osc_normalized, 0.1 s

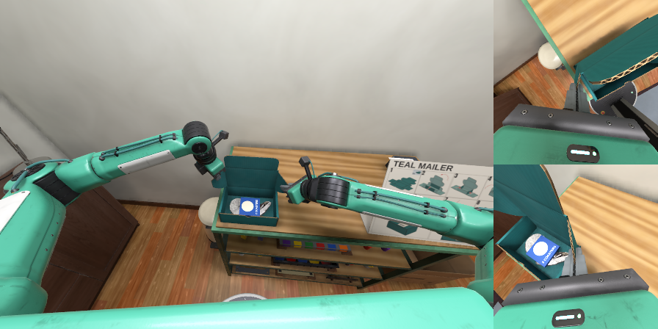R 510 -168 158, 62 35 -70, 54 -84 6, 2. L 550 88 189, 17 -12 -98, -77 -63 -6, 2. Base. Camera 136 -6 663, 71 -3 -71, -5 -100 0

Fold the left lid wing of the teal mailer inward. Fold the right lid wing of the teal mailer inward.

[-0.027, 0.046, -0.006, 0.029, -0.049, -0.237, 1.00, -0.037, -0.028, -0.013, -0.040, -0.040, 0.237, 1.00, 0.000, 0.000, 0.000]
